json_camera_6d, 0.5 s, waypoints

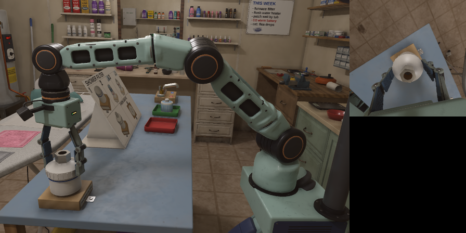R -296 129 718, -4 94 33, -95 -14 29, 88. Base. Camera 1329, 3 -95 -32
{"arm": {"position": [-0.296, 0.129, 0.718], "rotation": [-0.316, 0.303, -0.899, -0.948, -0.138, 0.287], "gripper": 0.088}, "base": [0.000, 0.000, 0.000]}

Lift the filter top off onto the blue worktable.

{"arm": {"position": [-0.296, 0.128, 0.718], "rotation": [0.668, 0.267, -0.695, -0.743, 0.193, -0.640], "gripper": 0.078}, "base": [0.000, 0.000, 0.000]}
